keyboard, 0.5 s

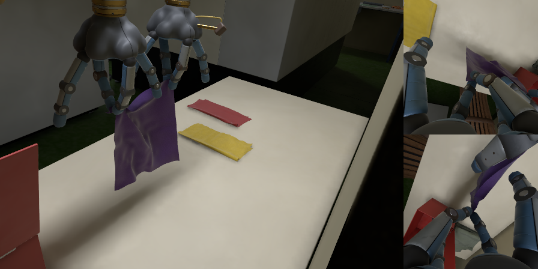R -157 291 595, 0 100 0, 73 0 -68, 0, tips 0 -8 180, 116 0 177, 0 10 179, -115 0 177. L -55 291 766, -5 100 -8, 59 -4 -80, 0, tips 0 12 183, 116 0 177, -7 1 179, -115 0 177. Base. Camera 598, 5 50 86, 100 -9 0

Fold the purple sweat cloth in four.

R> a1 r1 L> a1 r1
